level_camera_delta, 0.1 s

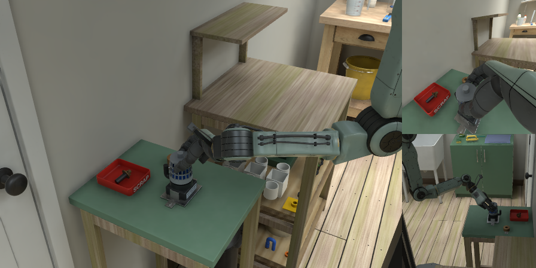R -47 653 895, -64 75 15, 24 0 97, 52, tips 20 20 149, 31 91 150, 8 92 150, -14 51 68. Camera 772, 0 53 85, 100 -1 0

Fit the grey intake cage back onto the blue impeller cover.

R500506500500500500485t505555479i497471492m499472491r500500500
